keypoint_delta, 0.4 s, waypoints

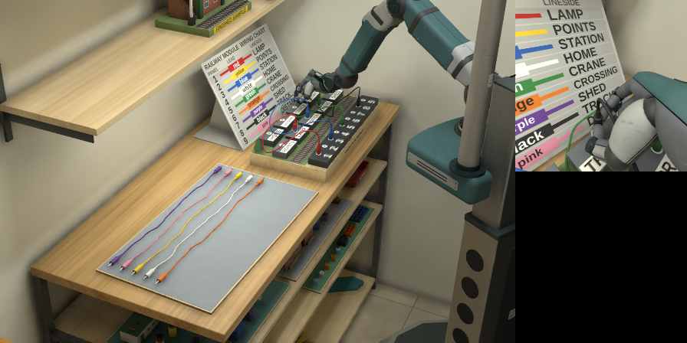R 127 1188 2405, -65 75 4, -1 -6 100, 1, tips 18 34 107, 19 56 108, 7 45 63. Base. Camera 2102, 0 52 85, 100 0 0

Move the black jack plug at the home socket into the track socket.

R498511500499499504499500495t501508496i501491495m500500500 B500500500
